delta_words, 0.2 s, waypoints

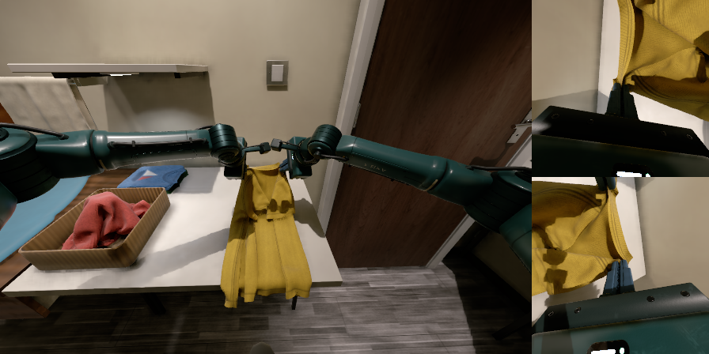R 58 278 515, -35 66 66, -7 -72 69, 3. L -74 279 513, 9 69 72, -5 72 -69, 3. Base. Head -1 31. Camera 428, 0 52 85, 100 0 0

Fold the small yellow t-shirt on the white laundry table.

R right 3 near 14 close 2 L right 3 up 1 near 13 tipaway 0 close 2 B512503500
